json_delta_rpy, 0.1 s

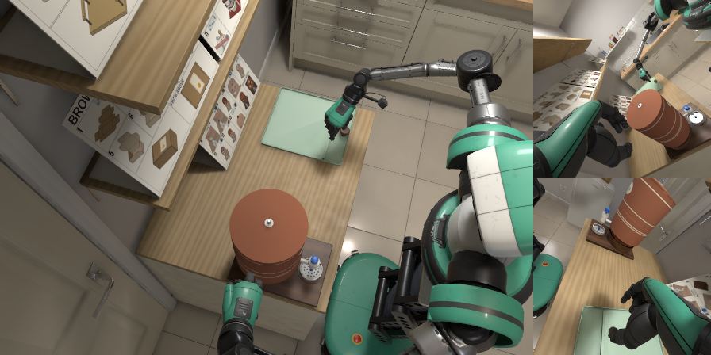R 390 -402 155, -1 0 -100, 45 89 0, 30, tips 15 15 125, 15 78 125, 6 44 75, -10 40 66, -22 39 60. L 485 298 520, 19 -25 -95, -4 97 -26, 24, tips 15 -27 124, 23 -67 125, 6 -66 125, -10 -40 66, -22 -40 59. Base. Camera 382 484 1556, 13 -42 -90, -96 -29 0

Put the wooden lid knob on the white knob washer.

{"right": {"position": {"x": -5.6, "y": -18.2, "z": -13.6}, "rotation": {"roll": -0.3, "pitch": 0.3, "yaw": 0.8}, "grip": 0.31}}
